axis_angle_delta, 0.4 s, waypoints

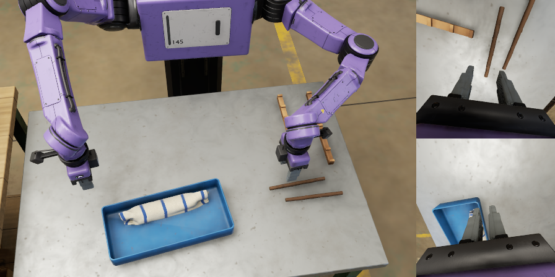R 563 -324 161, 0 0 -100, -98 -18 0, 17. L 538 222 90, 0 0 -100, 99 12 0, 46. Base. Camera 1147 -74 1209, -55 6 -84, 10 100 1

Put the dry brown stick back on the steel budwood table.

right position: 0.0 0.0 -0.1; rotation: -0.70 0.67 0.22 0.1
left position: 0.8 3.7 -6.4; rotation: 0.00 0.02 -1.00 0.5
base: 0.0 0.0 0.0
